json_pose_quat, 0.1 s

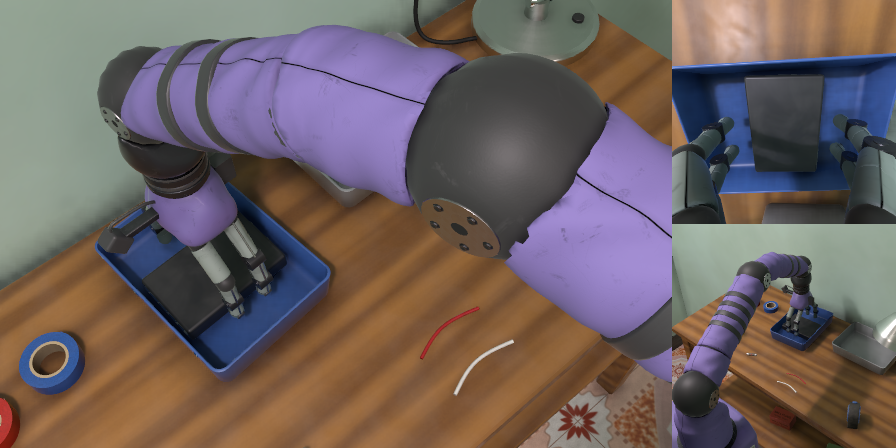R 686 188 43, -1 0 -100, 100 8 -1, 111, tips 18 -64 147, 18 63 147, -18 63 147, -18 -63 147. Camera 258 305 724, 46 -30 -83, -62 -78 -6
{"arm": {"position": [0.686, 0.188, 0.043], "rotation": [0.003, -0.677, -0.736, 0.001], "gripper": 0.111, "thumb": [0.018, -0.064, 0.147], "index": [0.018, 0.063, 0.147], "middle": [-0.018, 0.063, 0.147], "ring": [-0.018, -0.063, 0.147]}}

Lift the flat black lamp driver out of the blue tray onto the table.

{"arm": {"position": [0.686, 0.188, 0.026], "rotation": [0.002, -0.677, -0.736, 0.000], "gripper": 0.102, "thumb": [0.018, -0.059, 0.148], "index": [0.018, 0.058, 0.148], "middle": [-0.018, 0.058, 0.148], "ring": [-0.018, -0.058, 0.148]}}
